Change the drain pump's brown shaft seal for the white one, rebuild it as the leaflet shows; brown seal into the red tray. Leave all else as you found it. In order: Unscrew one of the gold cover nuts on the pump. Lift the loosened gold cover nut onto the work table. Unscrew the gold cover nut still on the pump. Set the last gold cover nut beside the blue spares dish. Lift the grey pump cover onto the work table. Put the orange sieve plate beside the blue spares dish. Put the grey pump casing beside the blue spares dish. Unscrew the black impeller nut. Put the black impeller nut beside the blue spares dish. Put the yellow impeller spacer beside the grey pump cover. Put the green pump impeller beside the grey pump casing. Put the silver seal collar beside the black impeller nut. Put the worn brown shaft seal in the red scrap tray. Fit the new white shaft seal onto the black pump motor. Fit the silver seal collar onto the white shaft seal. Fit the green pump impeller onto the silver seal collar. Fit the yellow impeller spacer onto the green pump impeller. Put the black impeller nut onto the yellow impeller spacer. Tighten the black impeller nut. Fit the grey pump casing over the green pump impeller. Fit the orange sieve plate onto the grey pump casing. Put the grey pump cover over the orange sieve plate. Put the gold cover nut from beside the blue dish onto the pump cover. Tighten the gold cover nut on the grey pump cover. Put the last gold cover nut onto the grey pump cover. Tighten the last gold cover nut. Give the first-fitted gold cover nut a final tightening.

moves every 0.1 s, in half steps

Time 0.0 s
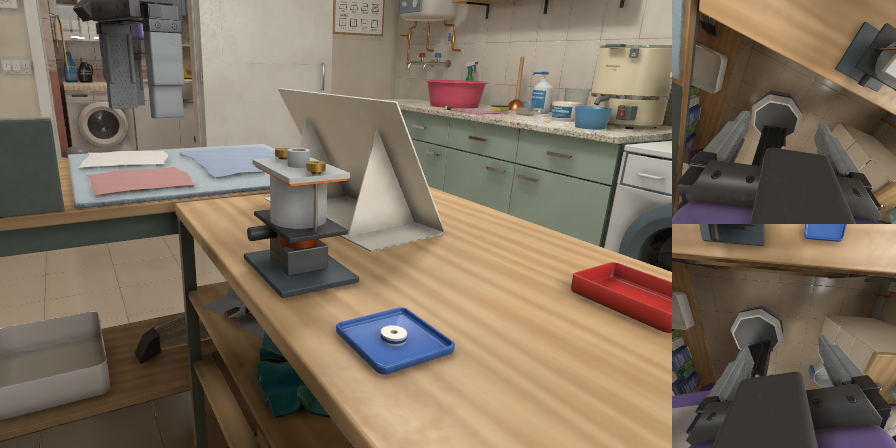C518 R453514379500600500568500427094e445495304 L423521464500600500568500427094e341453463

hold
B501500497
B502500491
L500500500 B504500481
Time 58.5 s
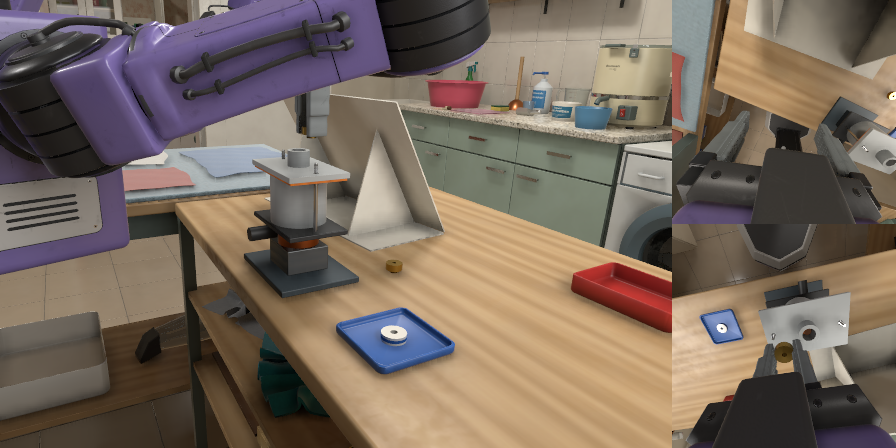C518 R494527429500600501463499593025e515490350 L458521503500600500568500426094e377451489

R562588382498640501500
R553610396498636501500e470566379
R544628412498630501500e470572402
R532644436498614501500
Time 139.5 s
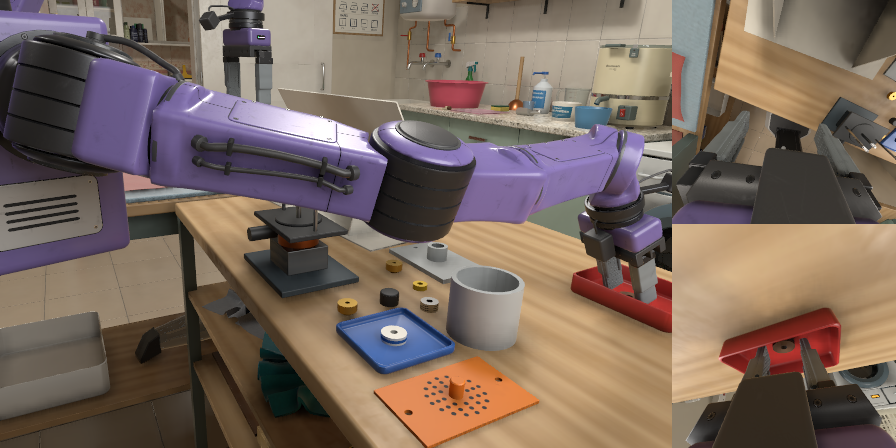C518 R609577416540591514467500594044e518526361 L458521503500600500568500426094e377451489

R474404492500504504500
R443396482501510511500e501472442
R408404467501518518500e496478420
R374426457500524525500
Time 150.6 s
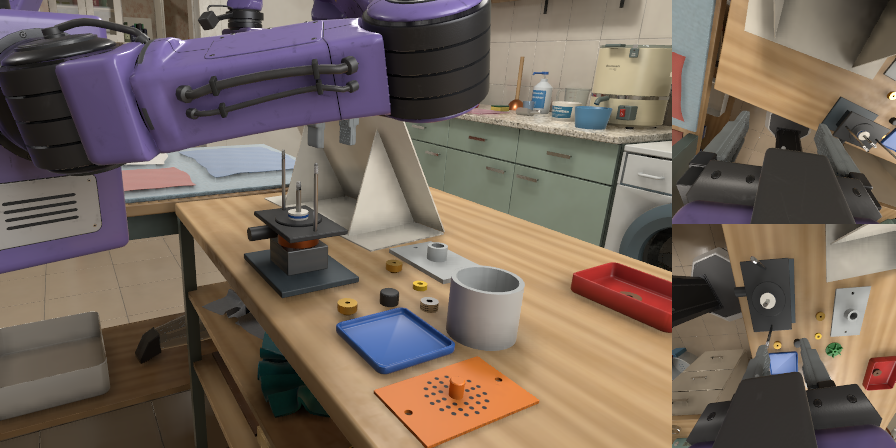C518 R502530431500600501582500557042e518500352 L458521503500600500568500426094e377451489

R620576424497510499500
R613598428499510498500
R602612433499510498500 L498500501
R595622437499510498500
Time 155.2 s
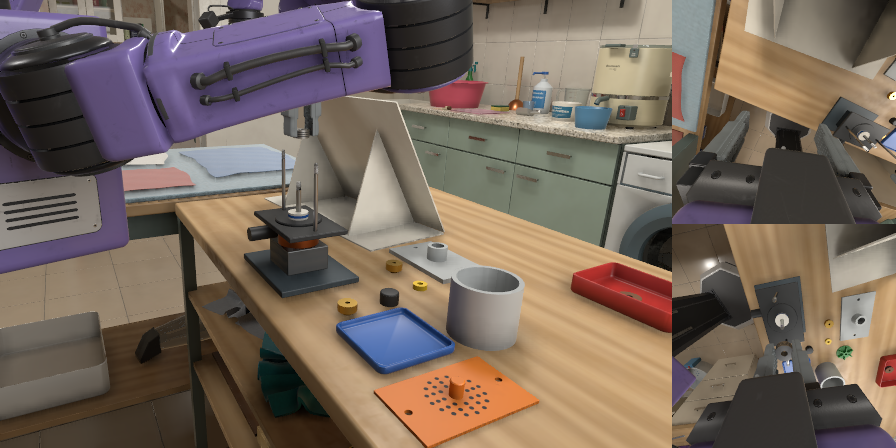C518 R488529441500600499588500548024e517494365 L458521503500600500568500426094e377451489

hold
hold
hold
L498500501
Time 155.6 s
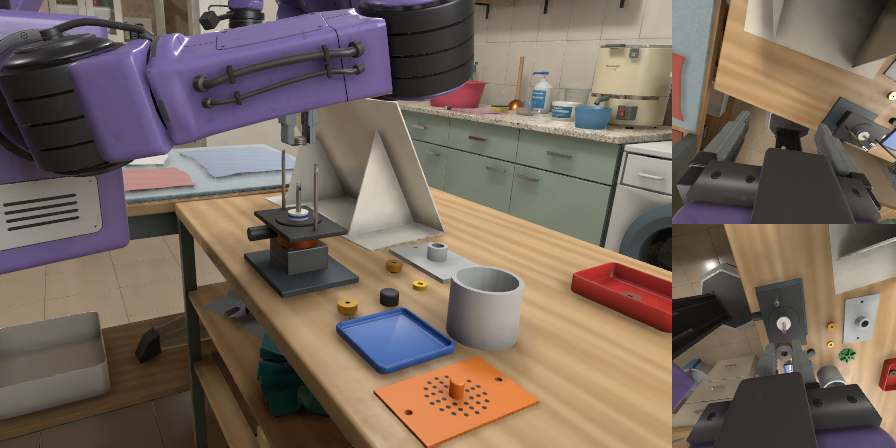C518 R487531441500600500588500548024e517496365 L458521503500600500568500426094e377451489

hold
R500514500
R500540500
R499562498e508542498
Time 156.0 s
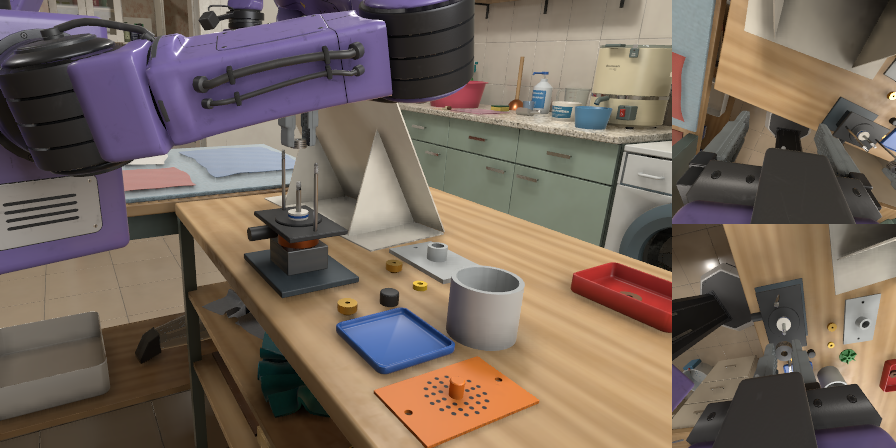C518 R487533441500600500588500548024e518497365 L458521503500600500568500426094e377451489

R499572498
R500568500
R500554500
R499542498
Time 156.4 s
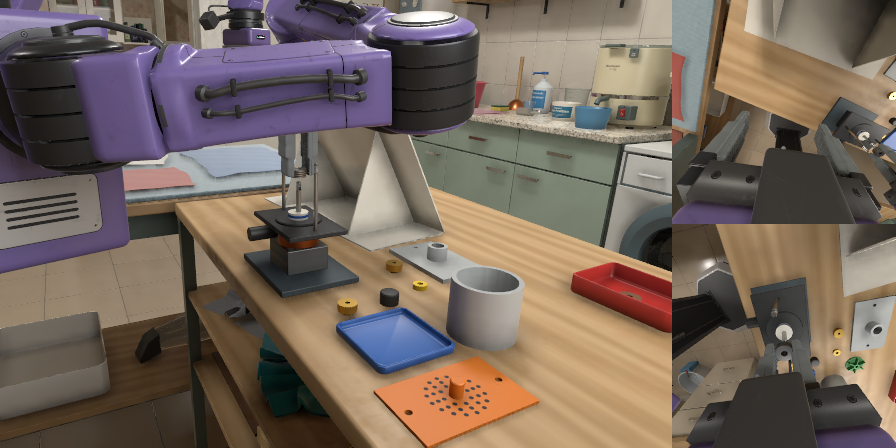C518 R487544441500600500588500548024e519504365 L458521503500600500568500426094e377451489

R499536498
R499528498
R500518500
hold
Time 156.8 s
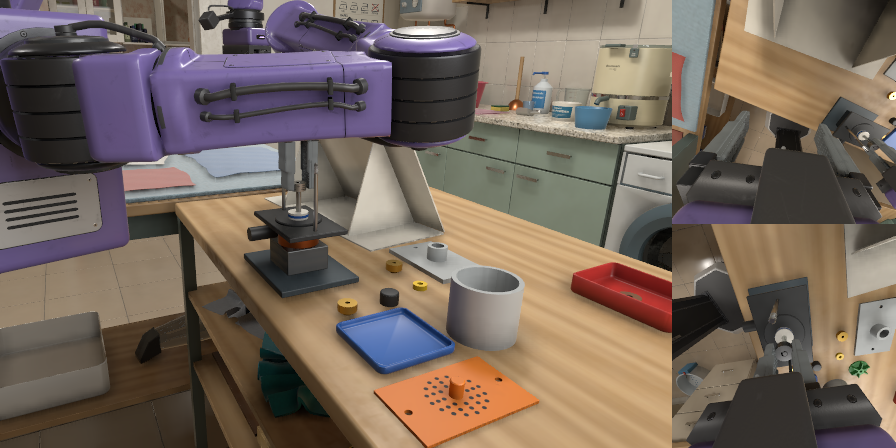C518 R487548441500600500588500548024e519506364 L458521503500600500568500426094e377451489

hold
hold
R501508502
R503506501
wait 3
R500508500
hold
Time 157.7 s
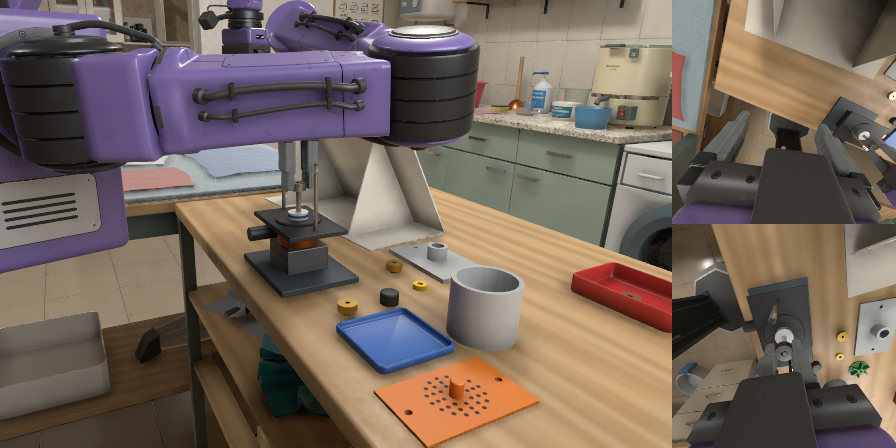C518 R487548441500600500588500548024e519506364 L458521503500600500568500426094e377451489

hold
R503508501
R504506500
hold
hold
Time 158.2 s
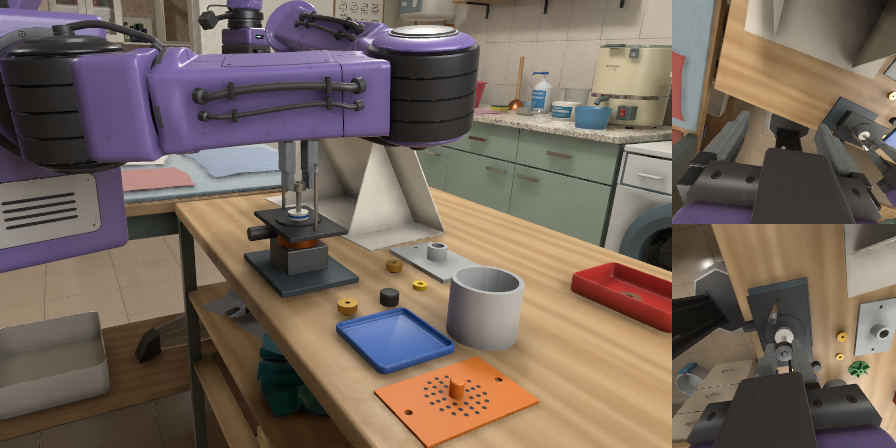C518 R487548441500600500588500548024e519506364 L458521503500600500568500426094e377451489

hold
R500504500
hold
hold
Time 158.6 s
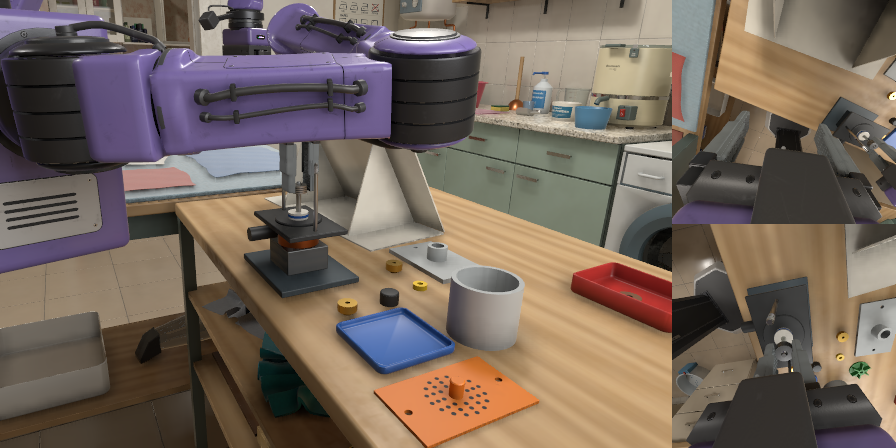C518 R487549441500600500588500548024e519506364 L458521503500600500568500426094e377451489

hold
R500500500
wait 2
R498520501e501520502
R498540501e501530502
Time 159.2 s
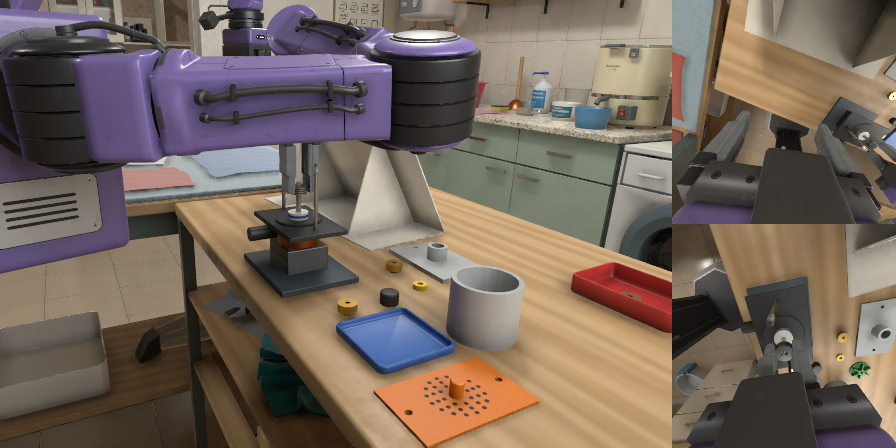C518 R487550441500600500588500548024e519507364 L458521503500600500568500426094e377451489

R498548501e503536501
R500540500
R500524500
hold
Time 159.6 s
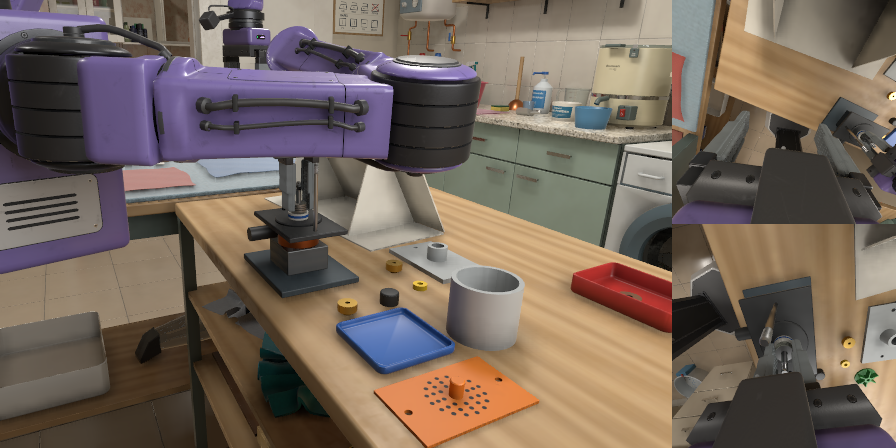C518 R487557441500600500588500548024e519512364 L458521503500600500568500426094e377451489

hold
hold
hold
R500500500500500500514
hold
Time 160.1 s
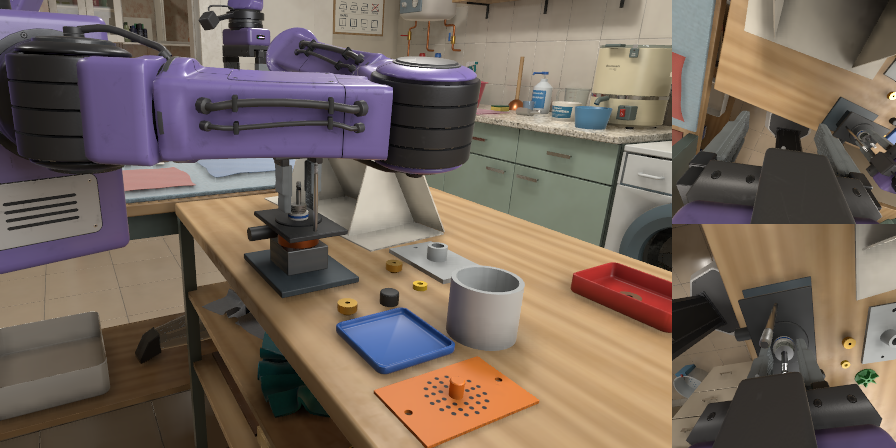C518 R487557441500600500588500548038e519512364 L458521503500600500568500426094e377451489

hold
hold
R500486500
R502458499
R511418496500496500500
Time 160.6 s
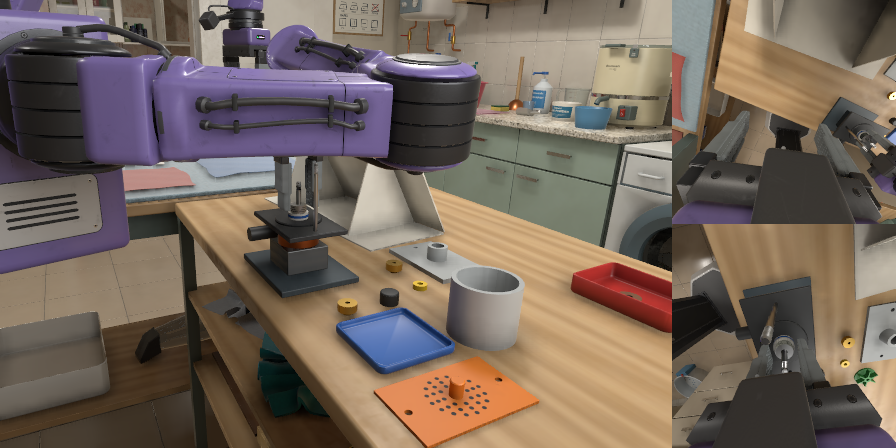C518 R487555441500600500588500548038e519511364 L458521503500600500568500426094e377451489

R527382491500492500500e497440490
R557370483500486500500
R593382473500480500500
R626416463500478500500
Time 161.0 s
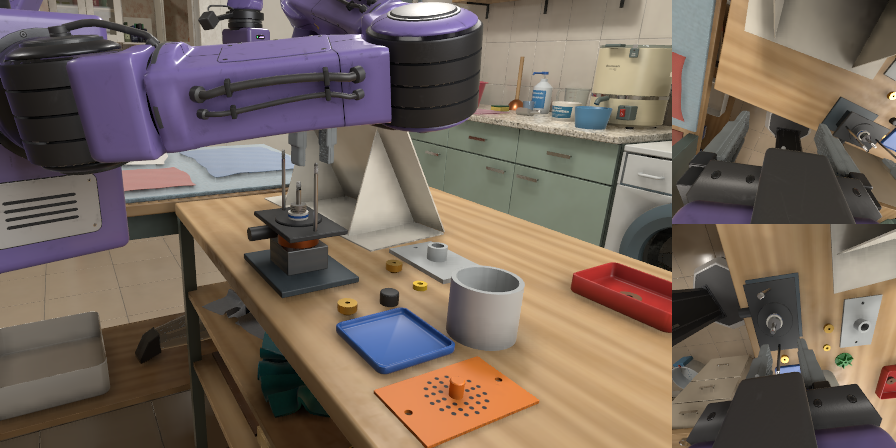C518 R495536439500600500585500553038e519501361 L458521503500600500568500426094e377451489

R649460454500476500500e499510441 L502500499
R659502451500476500536e500532447
R660536450499476498500e501554453
R656560450499476498500e500560459
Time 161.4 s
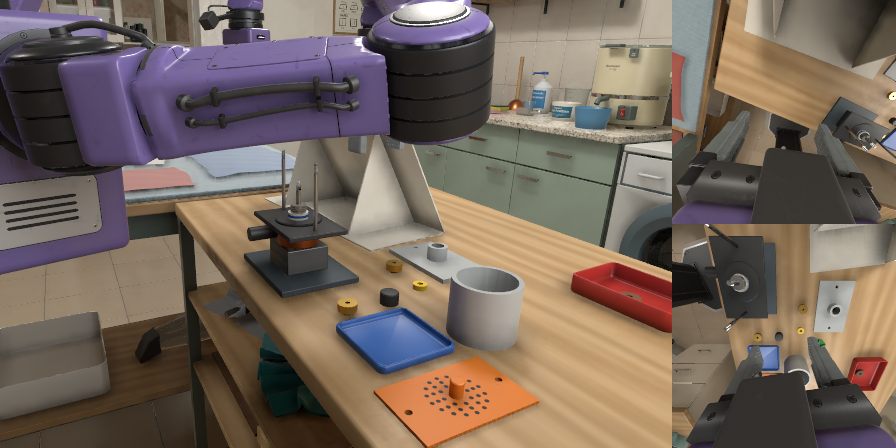C518 R519532431499600501576500564074e519504352 L458521503500600500568500426094e377451489

R649580454499476498500e499566470 Le500500500
R638598456499476498500
R629614459499476498500
R611626464499478498500
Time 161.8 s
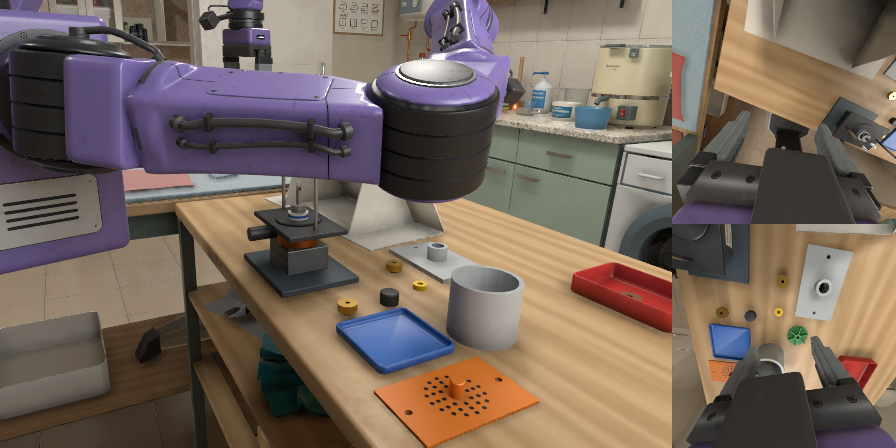C518 R542546424499600500567500574074e518514348 L458521503500600500568500426094e377451489

R588634473499482498500e492566493
R561622481501486497500e491562496
R533600490
R514568497
